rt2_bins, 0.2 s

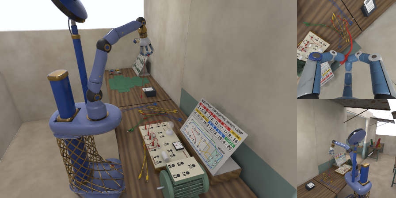R 424 316 569, 21 18 -96, 79 55 27, 7, tips 0 -14 131, 8 7 131, -5 9 129. Base. Camera 472 -1036 909, -3 88 -48, 100 3 1

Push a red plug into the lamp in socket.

0 128 128 128 128 128 128 255 128 128 128 128 128 128 128 128 128 128 128 128
